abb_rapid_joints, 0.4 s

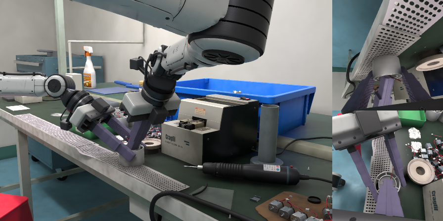R joints 73 25 -94 89 -89 47 -28, 471 56 49, 3 57 -82, 100 -5 1, 0. L joints 25 45 -51 110 57 -38 -13, 476 54 35, 43 -68 -60, 84 54 0, 61. Torso joints 332. Camera 18 -603 292, 64 75 -19, 76 -65 0
T_ROB_R: MoveAbsJ [73.2,24.9,-93.6,89.3,-89.5,47.1,-28.5], vmax, fine, tool0;
T_ROB_R: g_MoveTo 0.0;
T_ROB_L: MoveAbsJ [25.2,44.5,-51.2,110.1,57.1,-38.1,-12.7], vmax, fine, tool0;
T_ROB_L: g_MoveTo 61.5;
Set_torso [331.6];

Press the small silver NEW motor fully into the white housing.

T_ROB_R: MoveAbsJ [72.4,24.6,-93.9,88.5,-89.7,46.7,-29.1], vmax, fine, tool0;
T_ROB_L: MoveAbsJ [25.2,44.5,-51.2,110.0,57.3,-38.0,-12.9], vmax, fine, tool0;
T_ROB_L: g_MoveTo 51.5;
